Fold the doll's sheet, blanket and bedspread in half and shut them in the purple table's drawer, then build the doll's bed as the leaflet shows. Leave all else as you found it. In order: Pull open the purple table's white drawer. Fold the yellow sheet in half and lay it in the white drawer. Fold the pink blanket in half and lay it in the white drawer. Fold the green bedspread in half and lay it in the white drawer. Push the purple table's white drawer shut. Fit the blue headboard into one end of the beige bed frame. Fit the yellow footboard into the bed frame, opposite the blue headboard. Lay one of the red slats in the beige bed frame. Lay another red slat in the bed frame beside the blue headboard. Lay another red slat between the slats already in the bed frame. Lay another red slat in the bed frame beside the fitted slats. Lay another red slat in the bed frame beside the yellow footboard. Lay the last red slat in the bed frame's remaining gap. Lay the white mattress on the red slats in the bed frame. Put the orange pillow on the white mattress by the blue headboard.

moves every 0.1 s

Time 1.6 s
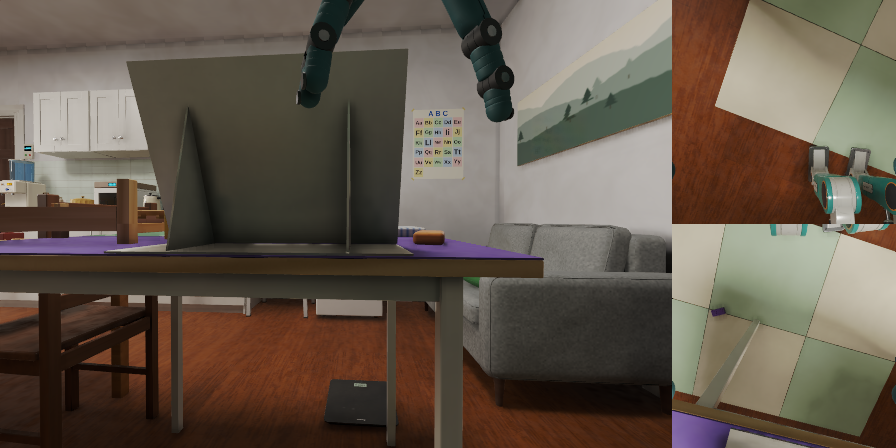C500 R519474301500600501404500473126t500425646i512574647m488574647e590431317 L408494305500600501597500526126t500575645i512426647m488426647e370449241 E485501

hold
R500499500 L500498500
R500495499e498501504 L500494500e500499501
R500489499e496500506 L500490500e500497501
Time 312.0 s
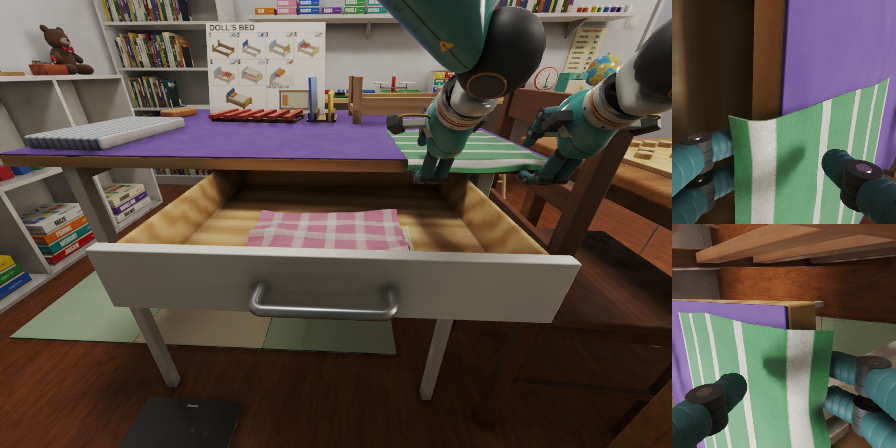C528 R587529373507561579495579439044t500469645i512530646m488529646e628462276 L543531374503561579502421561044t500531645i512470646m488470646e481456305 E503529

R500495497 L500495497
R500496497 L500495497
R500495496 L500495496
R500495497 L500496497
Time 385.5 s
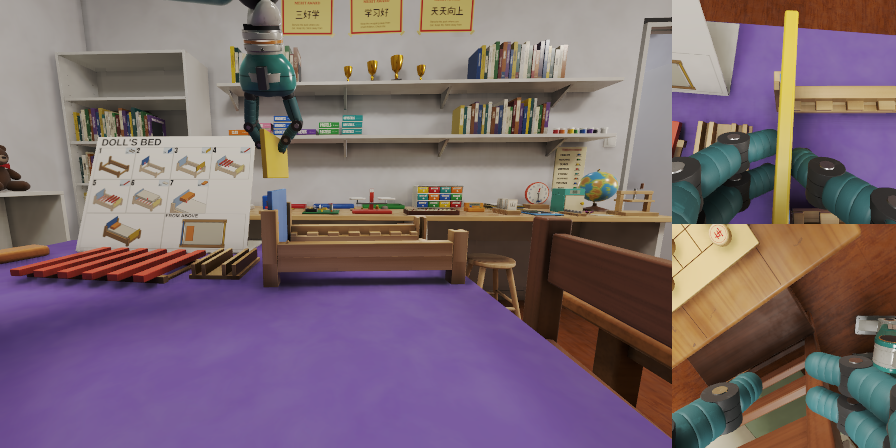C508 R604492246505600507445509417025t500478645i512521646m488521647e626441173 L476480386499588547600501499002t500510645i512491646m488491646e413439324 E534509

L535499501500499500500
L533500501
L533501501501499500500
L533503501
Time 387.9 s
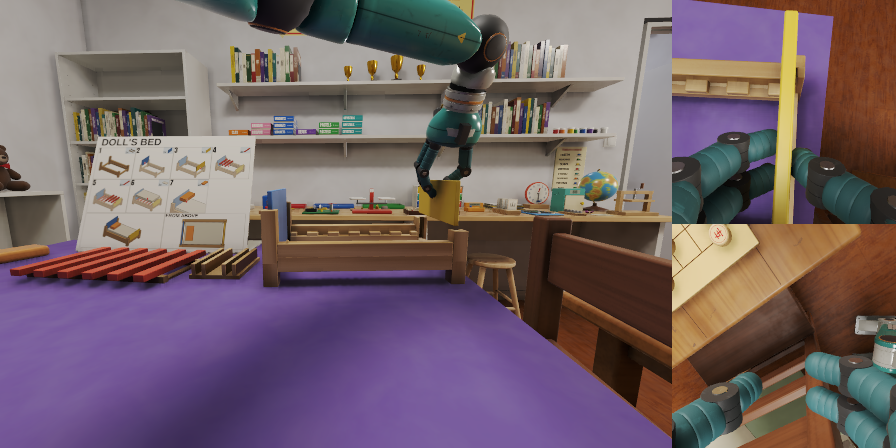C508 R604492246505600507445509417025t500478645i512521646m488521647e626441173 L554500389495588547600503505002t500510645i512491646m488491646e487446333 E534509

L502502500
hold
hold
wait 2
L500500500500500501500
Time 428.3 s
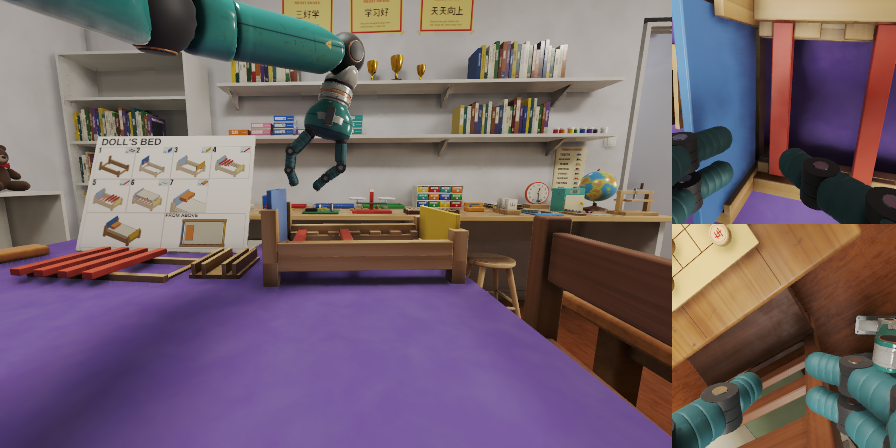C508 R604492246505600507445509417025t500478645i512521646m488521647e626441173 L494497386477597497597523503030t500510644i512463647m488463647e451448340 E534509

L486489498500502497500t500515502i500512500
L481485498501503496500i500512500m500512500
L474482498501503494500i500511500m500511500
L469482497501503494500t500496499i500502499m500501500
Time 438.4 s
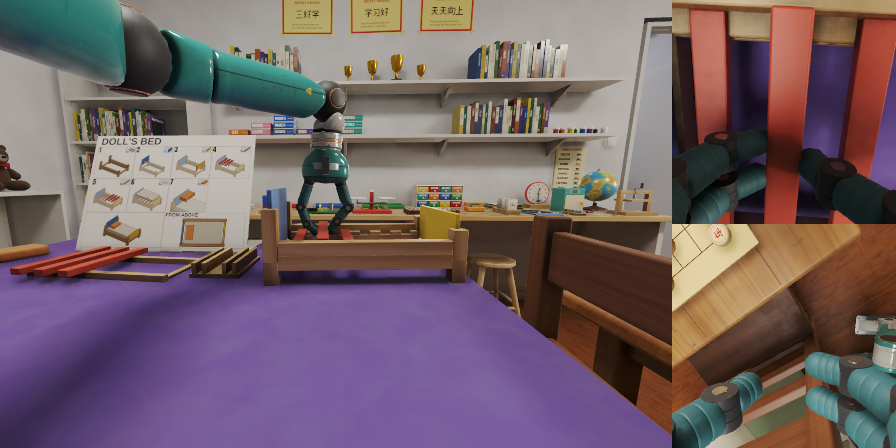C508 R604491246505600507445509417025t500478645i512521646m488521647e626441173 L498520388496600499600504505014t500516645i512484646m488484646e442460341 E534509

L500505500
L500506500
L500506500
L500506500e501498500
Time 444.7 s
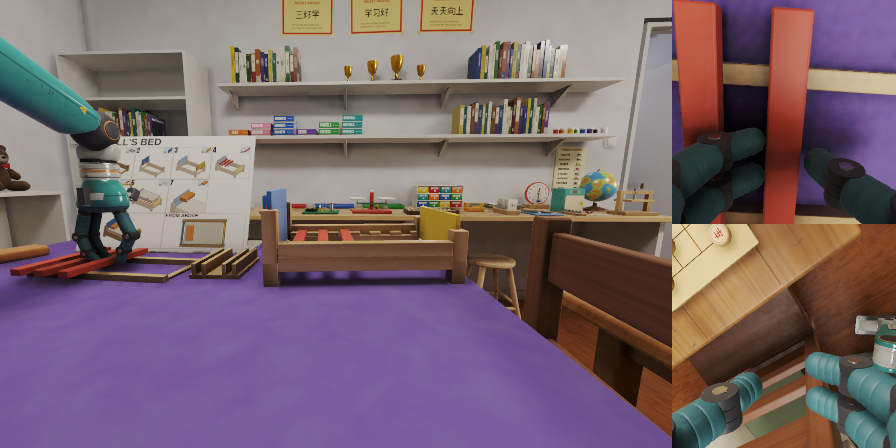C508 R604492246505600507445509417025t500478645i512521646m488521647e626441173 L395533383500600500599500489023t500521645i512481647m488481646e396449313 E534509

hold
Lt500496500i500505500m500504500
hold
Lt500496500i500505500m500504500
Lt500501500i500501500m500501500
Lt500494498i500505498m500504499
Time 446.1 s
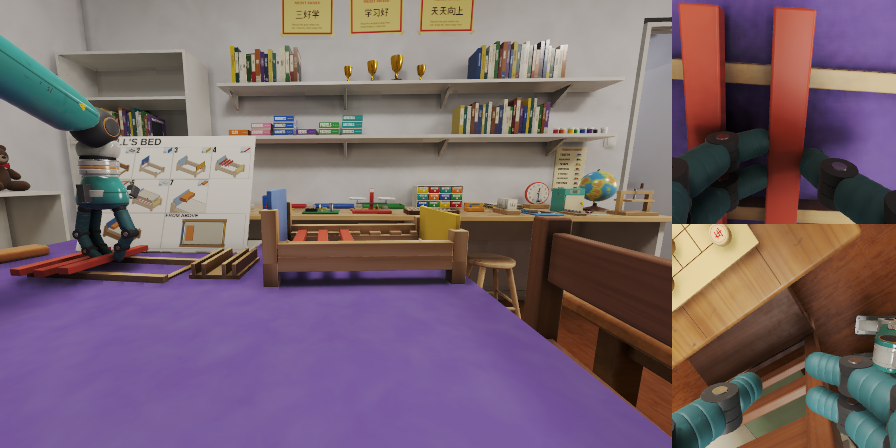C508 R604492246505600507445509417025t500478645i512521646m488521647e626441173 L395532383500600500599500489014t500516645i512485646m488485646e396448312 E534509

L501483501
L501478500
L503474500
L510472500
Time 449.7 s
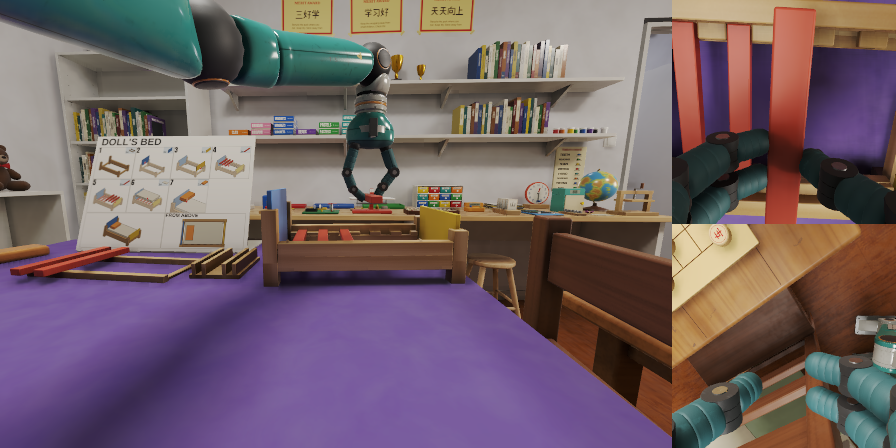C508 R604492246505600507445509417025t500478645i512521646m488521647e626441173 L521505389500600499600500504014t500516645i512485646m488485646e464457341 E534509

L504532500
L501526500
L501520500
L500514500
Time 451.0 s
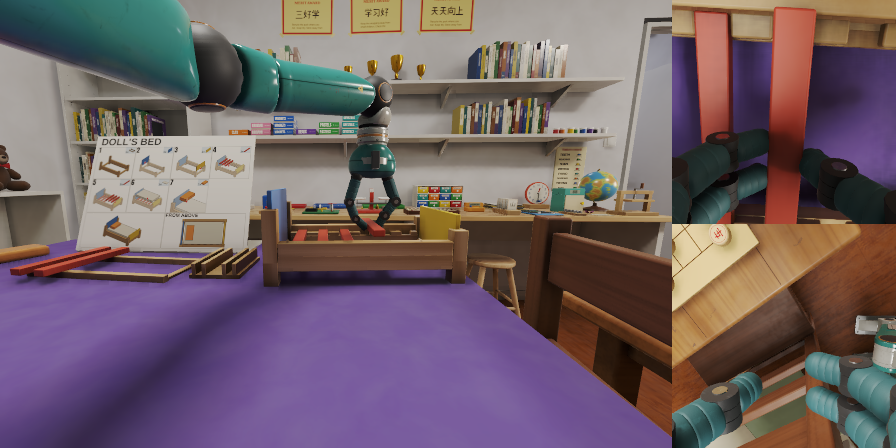C508 R604492246505600507445509417025t500478645i512521646m488521647e626441173 L521517389500600499600500505014t500516645i512485646m488485646e463464342 E534509

hold
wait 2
L500501500
L500502500500500501500
L500503500
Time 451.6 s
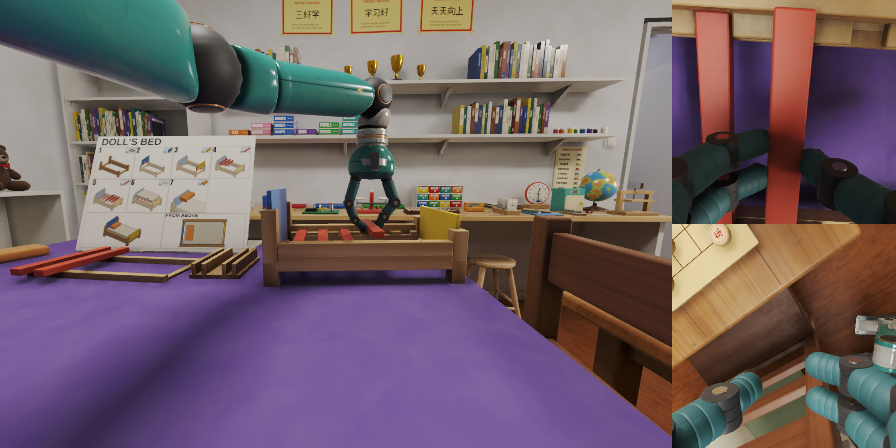C508 R604492246505600507445509417025t500478645i512521646m488521647e626441173 L521518389500600499600500505014t500516645i512485646m488485646e463464342 E534509

L500504500
L500506500
L500506500
L500506500
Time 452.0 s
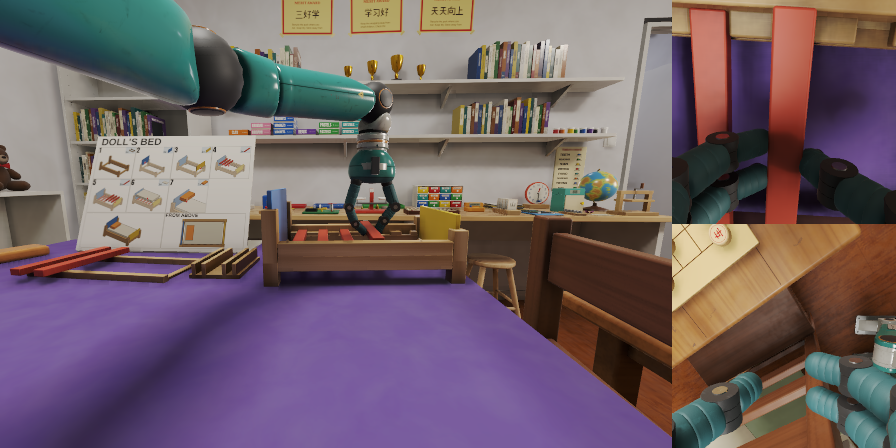C508 R604492246505600507445509417025t500478645i512521646m488521647e626441173 L521520389499600499600501505014t500516645i512485646m488485646e464465342 E534509

L500506500
L500506500
L500506500
L500499500
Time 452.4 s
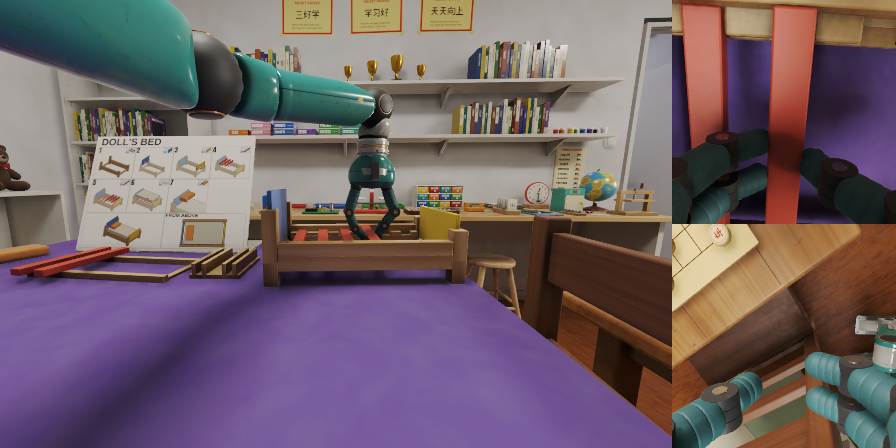C508 R604492246505600507445509417025t500478645i512521646m488521647e626441173 L521522389499600499600501505014t500516645i512485646m488485646e463466342 E534509

hold
hold
hold
hold
hold
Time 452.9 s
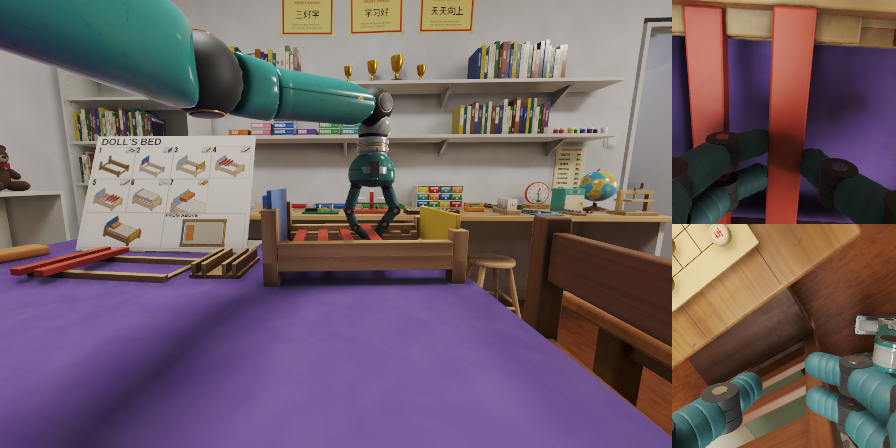C508 R604492246505600507445509417025t500478645i512521646m488521647e626441173 L521521389499600499600501505014t500516645i512485646m488485646e463466342 E534509

L500501500
L500501500498500500500
L500501500497500500500
hold
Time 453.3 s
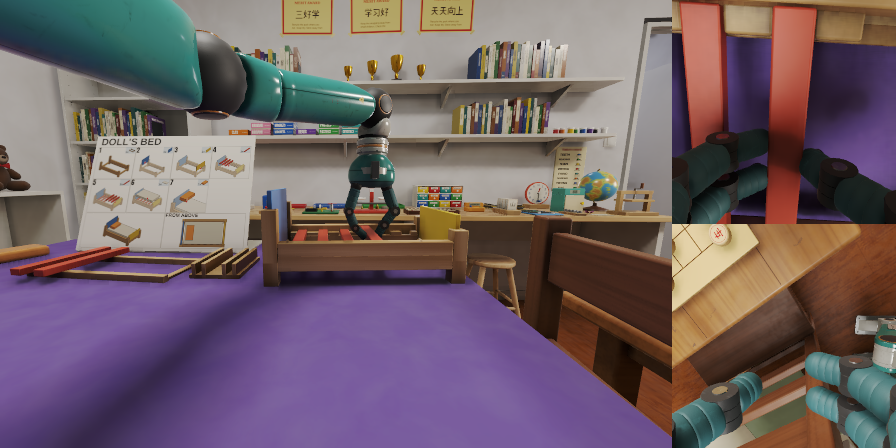C508 R604492246505600507445509417025t500478645i512521646m488521647e626441173 L521521389499600496600501505014t500516645i512485646m488485646e465466342 E534509

L500500501499500500500
hold
hold
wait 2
L500502500
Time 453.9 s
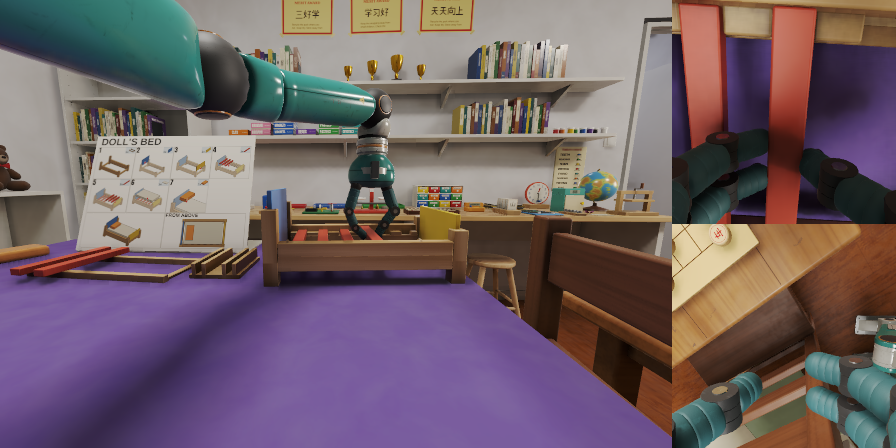C508 R604492246505600507445509417025t500478645i512521646m488521647e626441173 L521521389499600496600501505014t500516645i512485646m488485646e465466342 E534509

L500503500
L500504500
L501504500
L500504500499500500500
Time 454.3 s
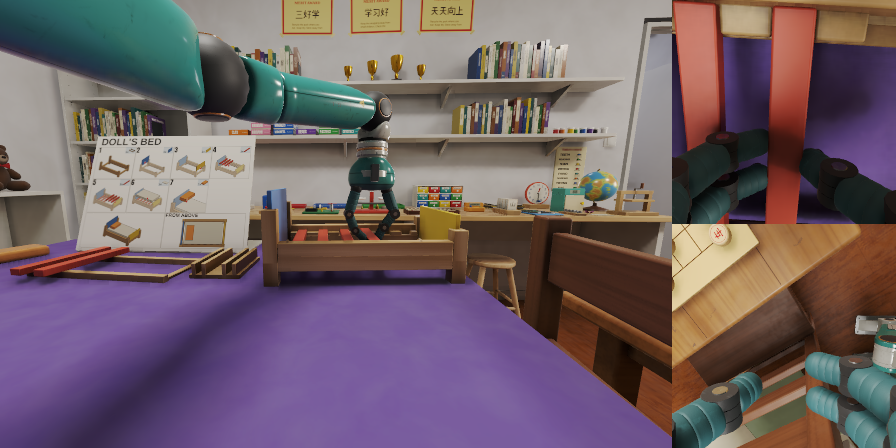C508 R604492246505600507445509417025t500478645i512521646m488521647e626441173 L521523389499600496600501505014t500516645i512485646m488485646e465467342 E534509

L500504500
L500503499
L500500500
hold
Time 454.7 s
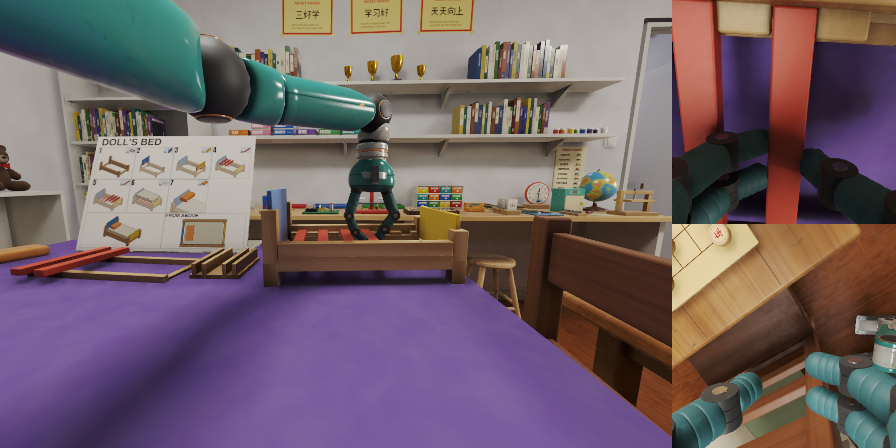C508 R604492246505600507445509417025t500478645i512521646m488521647e626441173 L521523389499600495600501505014t500517645i512485646m488485646e466467342 E534509

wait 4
Lt500487495i500511496m500510496
Lt500496499i500504499m500504499
Lt500501500i500499500m500499500
Lt500502500i500498500m500498500
hold
hold
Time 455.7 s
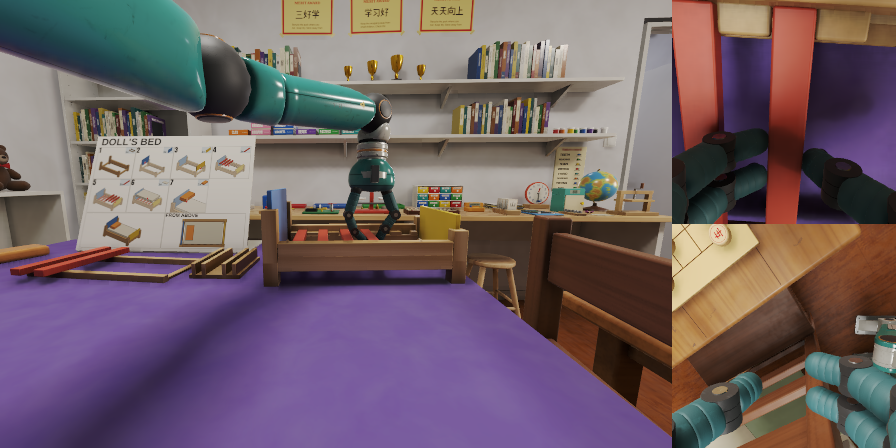C508 R604492246505600507445509417025t500478645i512521646m488521647e626441173 L521523389499600495600501505019t500519645i512483646m488483646e466467342 E534509

hold
hold
L500492499
L500482499
L498472500501500500500
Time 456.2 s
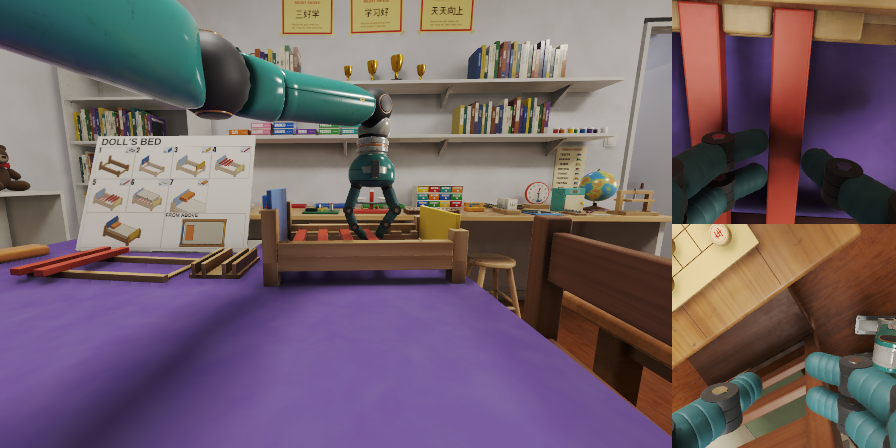C508 R604492246505600507445509417025t500478645i512521646m488521647e626441173 L521520389500600495600501505019t500519645i512483646m488483646e466466342 E534509

L493467499501500500500i500498500m500499500
L484464498503500500500t500501500
L476466497504501500500m500498500
L473470497m500499501
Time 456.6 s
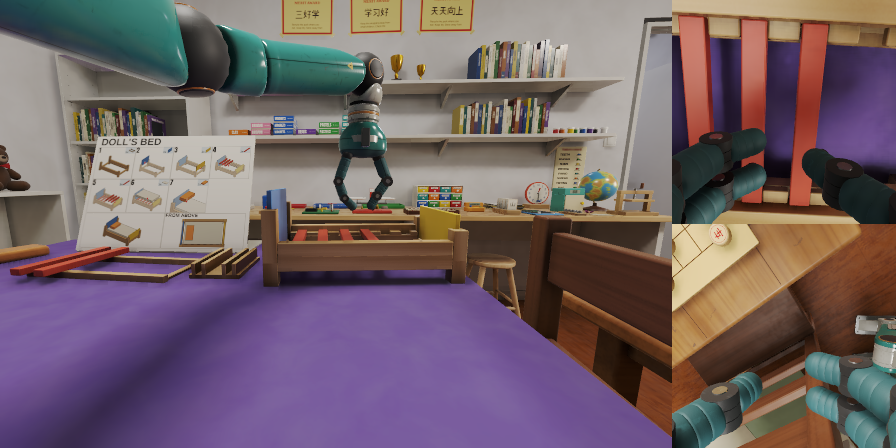C508 R604492246505600507445509417025t500478645i512521646m488521647e626441173 L515505388499600499600501504021t500520645i512481646m488482646e458459342 E534509

L472474497501500499500t500501501m500499501
L470476497
L467477497500499500500
L466479497
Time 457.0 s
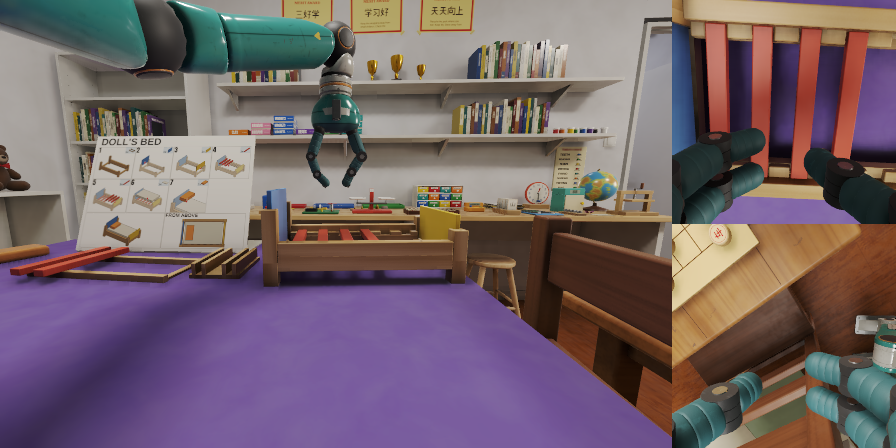C508 R604492246505600507445509417025t500478645i512521646m488521647e626441173 L502495387500600501600500505023t500521646i512481646m488481647e445454341 E534509

L466482498499498500500
L470487498
L478492499500498500500
L489497499500499501500
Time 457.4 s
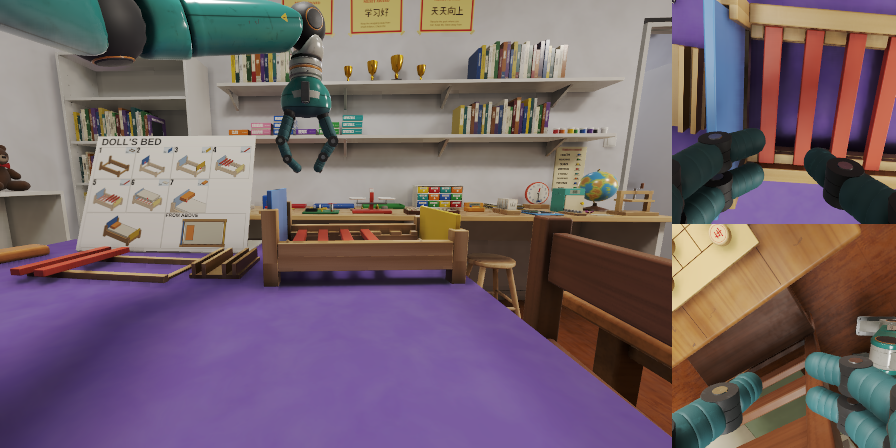C508 R604492246505600507445509417025t500478645i512521646m488521647e626441173 L490489386501600501600499507023t500521646i512481646m488481647e435452338 E534509

hold
L500500500
hold
hold
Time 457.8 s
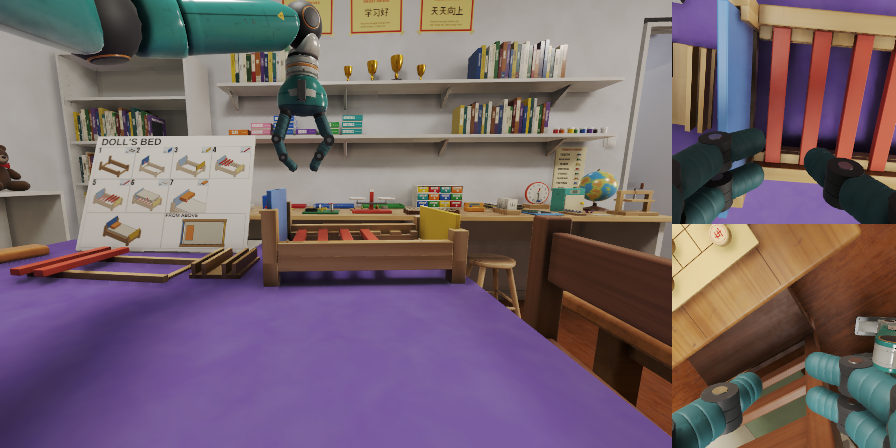C508 R604492246505600507445509417025t500478645i512521646m488521647e626441173 L489488386500600500600500508023t500521646i512481646m488481647e435451338 E534509

B496505494
B491513483
B485521472
B480527465
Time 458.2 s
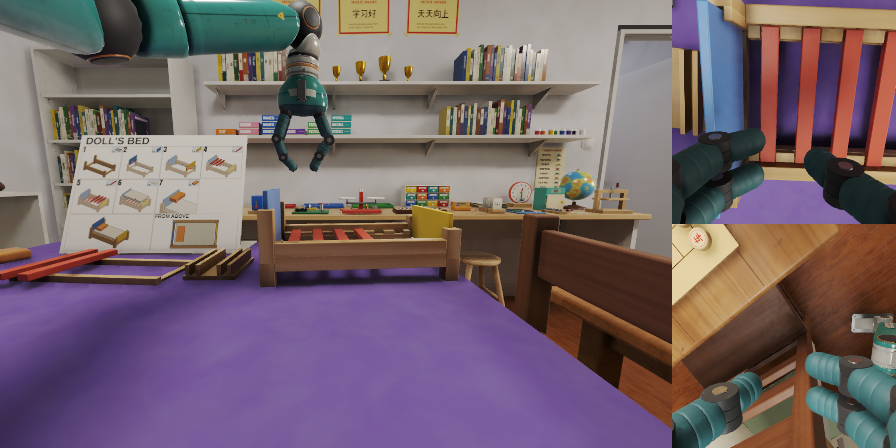C508 R604492246505600507445509417025t500478645i512521646m488521647e628441175 L489488386499600500600500508023t500521646i512481646m488481647e435451337 E534509

B478530462
B480529463
B483525467
B487518476
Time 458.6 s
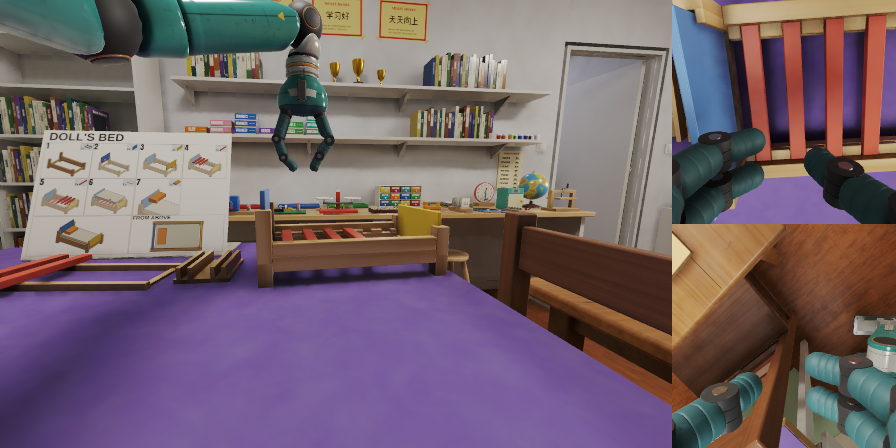C508 R604491246505600507445509417025t500478645i512521646m488521647e628441174 L489488386500600500600500508023t500521646i512481646m488481647e435451338 E534509

B493509488
hold
hold
hold
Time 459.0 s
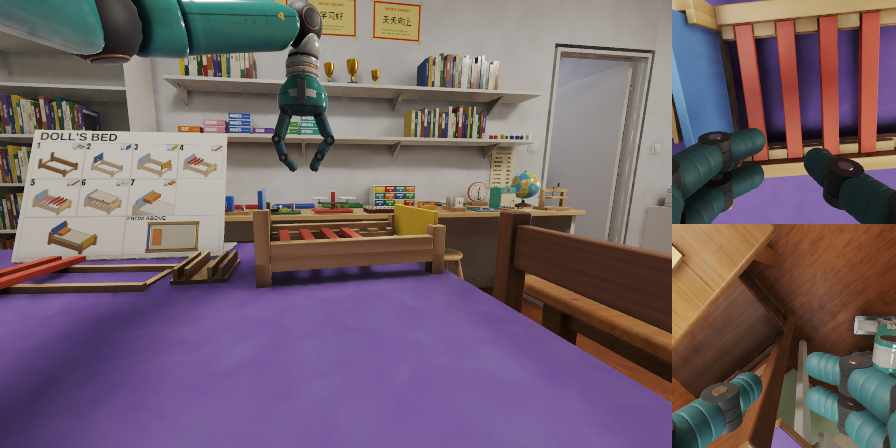C508 R604492246505600507445509417025t500478645i512521646m488521647e626441173 L489488386500600500600500508023t500521646i512481646m488481647e435451338 E534509

hold
hold
hold
hold
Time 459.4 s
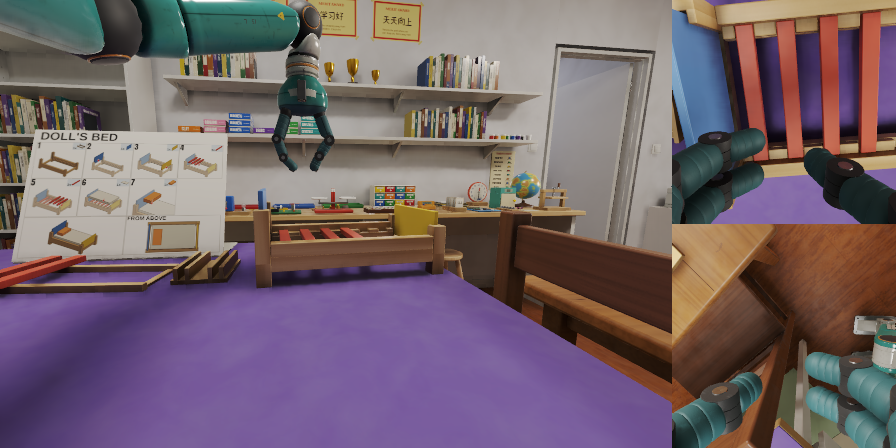C508 R604492246505600507445509417025t500478645i512521646m488521647e626441173 L489488386500600500600500508023t500521646i512481646m488481647e435451338 E534509

L496500499
L491500498
L484500497500500499500
L476500496
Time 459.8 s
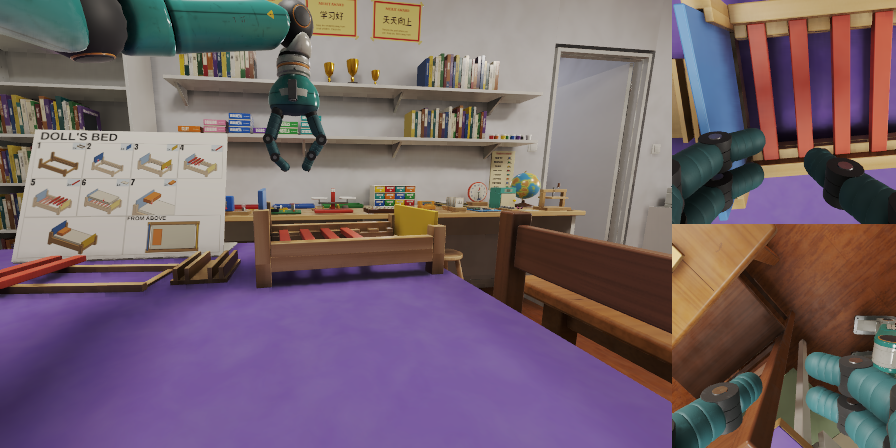C508 R604492246505600507445509417025t500478645i512521646m488521647e626441173 L484488385500600501600500508023t500521646i512481646m488481647e431451337 E534509

L467500495500500498500
L461500494
L456500493500500498500
L455500492500500497500
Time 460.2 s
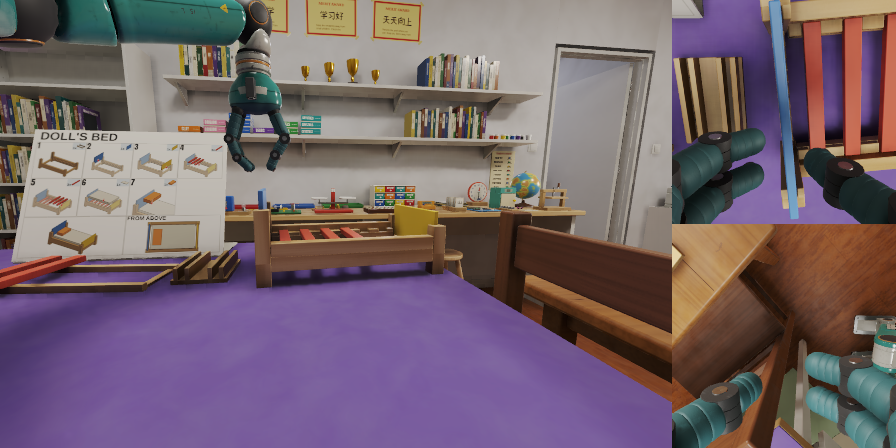C508 R604492246505600507445509417025t500478645i512521646m488521647e626441173 L467488382503600501600497508023t500521646i512481646m488481647e417450330 E534509

L456500492500500497500
L455500492500500498500
L455501493500500497500
L454502493500500497500
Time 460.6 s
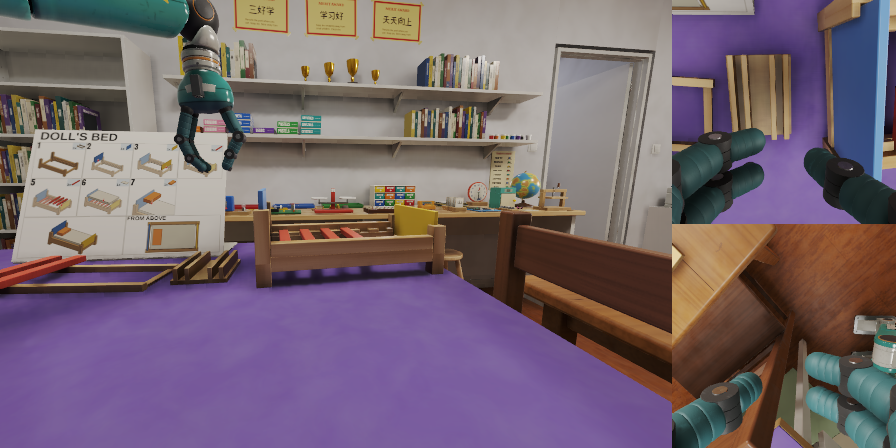C508 R604492246505600507445509417025t500478645i512521646m488521647e626441173 L448489379508600501599492507023t500521646i512481646m488481647e403447319 E534509

L454503492500501497500
L454504492500501497500
L454505493500500496500
L453507493501500496500
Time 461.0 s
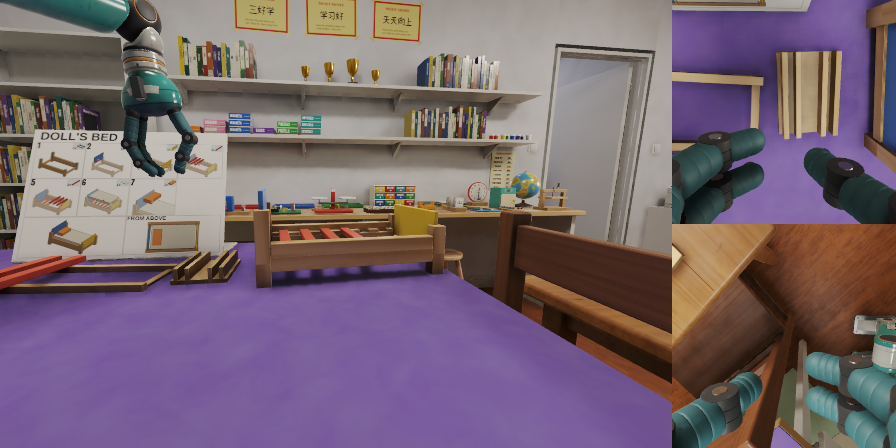C508 R604492246505600507445509417025t500478645i512521646m488521647e626441173 L428491375513599502599487507023t500521646i512481646m488481647e394442307 E534509

L453508492501500496500e486495476
L454508492500500497500e488498479
L455509493500501497500
L455510493501501497500
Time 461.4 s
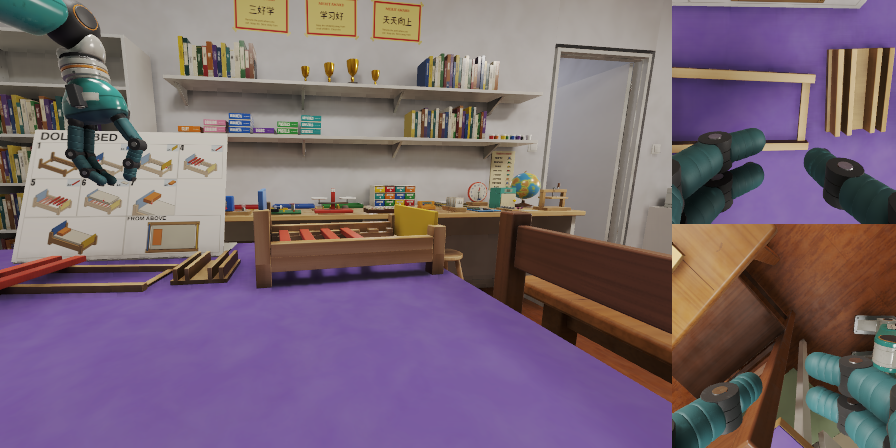C508 R604492246505600507445509417025t500478645i512521646m488521647e626441173 L408495372518598502598482506023t500521646i512481646m488481647e389440297 E534509

L457512493501500496500
L458512494501500497500
L459512495500500497500
L461513494500500497500
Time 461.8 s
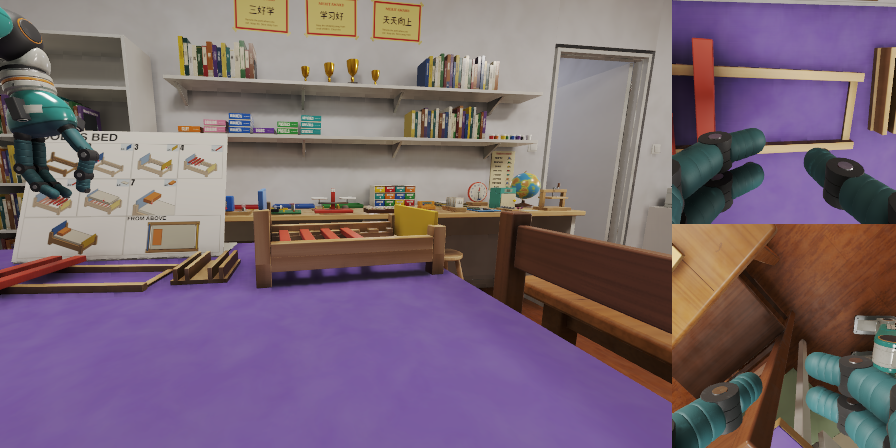C508 R604492246505600507445509417025t500478645i512521646m488521647e626441173 L390500369524597503597476505023t500521646i512481646m488481647e387440293 E534509

L463516494
L464518495500500498500
L466523496
L467529496500500498500
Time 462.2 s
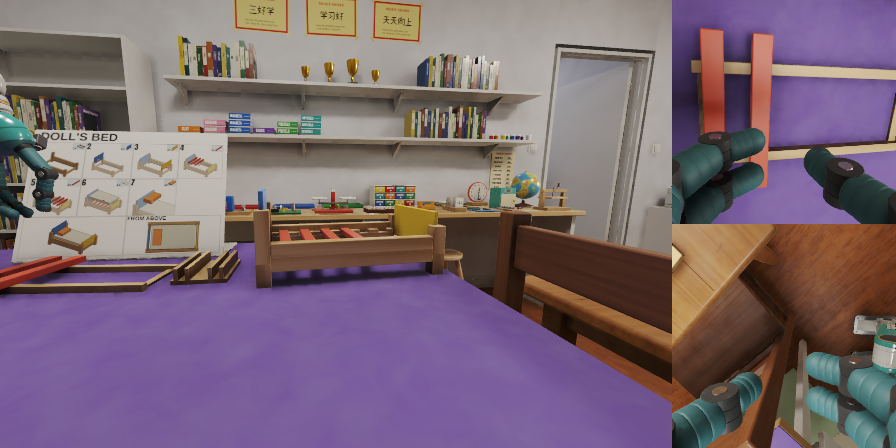C508 R604492246505600507445509417025t500478645i512521646m488521647e626441173 L375509367527596503596473505023t500521646i512481646m488481647e387443296 E534509

L469533496500500498500
L471534496499500499500
L476530497499500499500
L481524498
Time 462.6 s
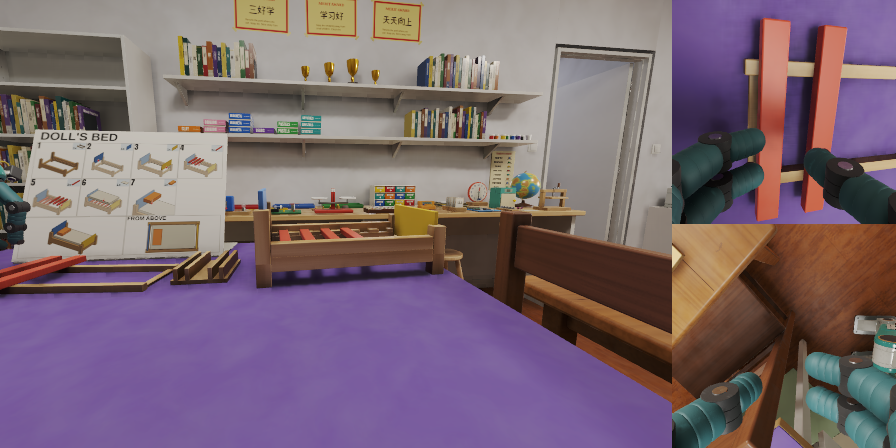C508 R604492246505600507445509417025t500478645i512521646m488521647e626441173 L364522365530595502595470506023t500521646i512481646m488481647e390449305 E534509

L487516499
L491509500
L495504500
hold
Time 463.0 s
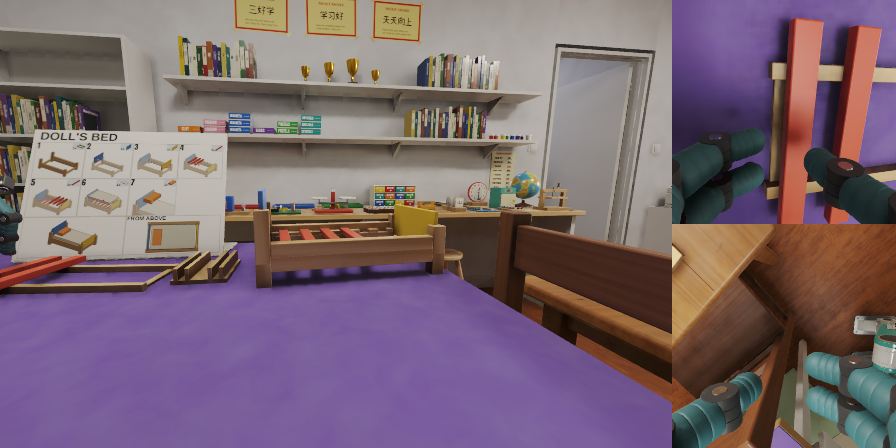C508 R604492246505600507445509417025t500478645i512521646m488521647e626441173 L361526365529596502595471506023t500521646i512481646m488481647e394453311 E534509

hold
hold
Lt500512501i500512497m500513496
L500500500500501500500t500515501i500513495m500513495
Lt500514501i500513495m500513495
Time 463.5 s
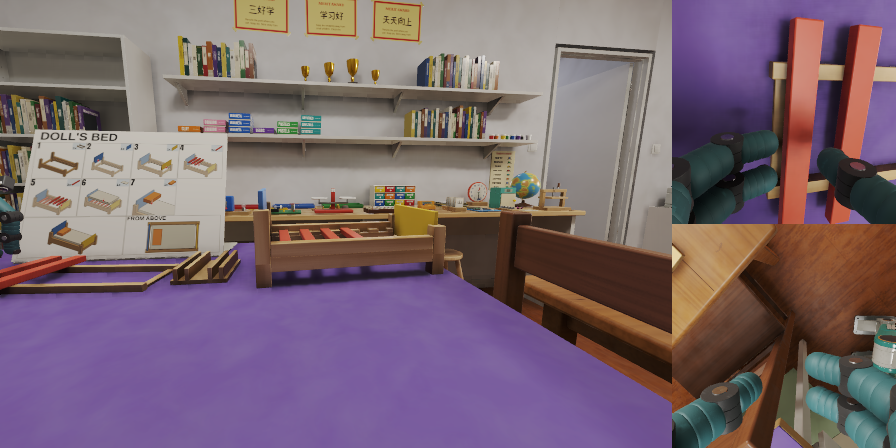C508 R604492246505600507445509417025t500478645i512521646m488521647e626441173 L361526365529596502596471505023t500531647i512491643m488491643e394453311 E534509

Lt500514499i500512494m500512494
Lt500513499i500511494m500512494
Lt500511499i500511495m500511495
hold
